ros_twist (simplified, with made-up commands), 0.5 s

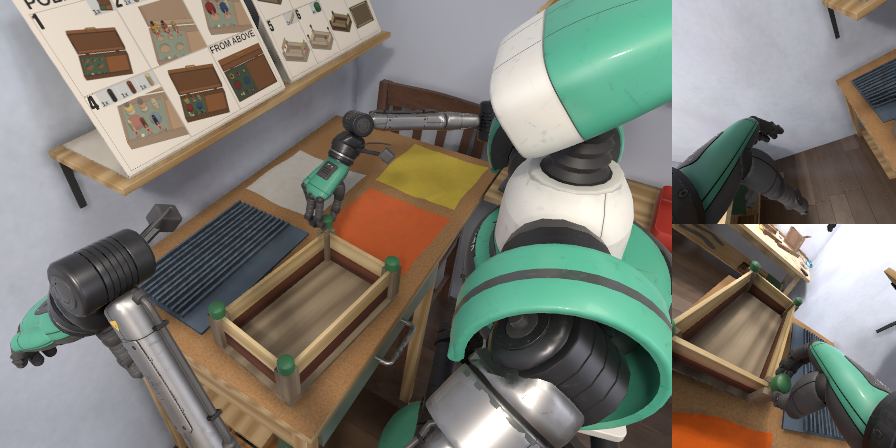R 427 -211 924, 1 2 -100, 44 90 2, 21, tips 15 28 124, 24 63 125, 7 65 125, -10 43 56, -22 42 51. L 522 322 1111, 0 0 -100, -100 0 0, 96, tips 15 12 123, 21 -106 124, 4 -106 125, -13 -107 122, -28 -104 102. Base. Camera 146 525 1585, 25 -72 -65, -94 -33 0

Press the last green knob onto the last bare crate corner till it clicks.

right_twist: {linear: {x: -0.002, y: 0.000, z: -0.003}, angular: {x: 0.04, y: -0.02, z: 0.00}}
right_gripper: {position: 0.006}
right_thumb: {thumb_x: 0.000, thumb_y: -0.010, thumb_z: 0.004}
right_index: {index_x: -0.001, index_y: 0.004, index_z: 0.002}
right_middle: {middle_x: -0.001, middle_y: 0.005, middle_z: 0.003}
right_ring: {ring_x: 0.000, ring_y: 0.000, ring_z: 0.000}
right_little: {little_x: 0.000, little_y: 0.000, little_z: 0.000}
left_twist: {linear: {x: 0.000, y: 0.000, z: 0.000}, angular: {x: 0.00, y: 0.00, z: 0.00}}
left_gripper: {position: 0.096}
left_thumb: {thumb_x: 0.000, thumb_y: 0.000, thumb_z: 0.000}
left_index: {index_x: 0.000, index_y: 0.000, index_z: 0.000}
left_middle: {middle_x: 0.000, middle_y: 0.000, middle_z: 0.000}
left_ring: {ring_x: 0.000, ring_y: 0.000, ring_z: 0.000}
left_little: {little_x: 0.000, little_y: 0.000, little_z: 0.000}
cmd_vel: {linear: {x: 0.000, y: 0.000}, angular: {z: 0.000}}
